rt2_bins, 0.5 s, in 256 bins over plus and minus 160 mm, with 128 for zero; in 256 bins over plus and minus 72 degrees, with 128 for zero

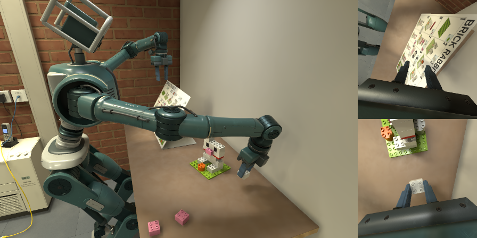R 570 -427 831, -8 24 -97, 94 33 0, 30. L 406 162 1076, 0 0 -100, 96 28 0, 40. Base. Camera 163 -903 1287, 28 88 -39, 95 -31 0

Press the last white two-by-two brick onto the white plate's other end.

0 106 123 141 128 128 194 208 128 128 128 128 128 128 161 128 128 128
